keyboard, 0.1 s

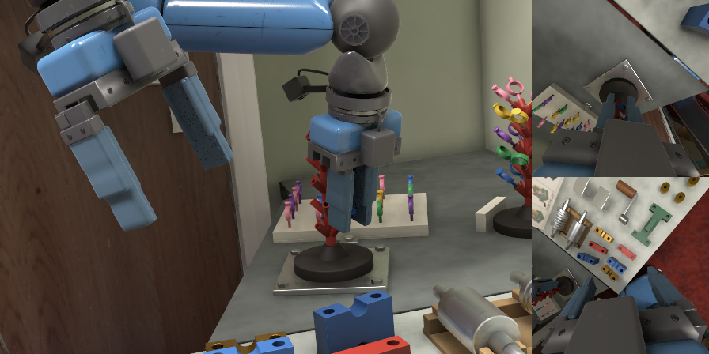R -84 137 581, 34 94 -1, -51 18 -84, 94. L 67 269 868, -13 98 18, -82 0 -57, 22. Base. Camera 350, -3 24 97, 99 11 0

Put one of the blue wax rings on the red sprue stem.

L> x2
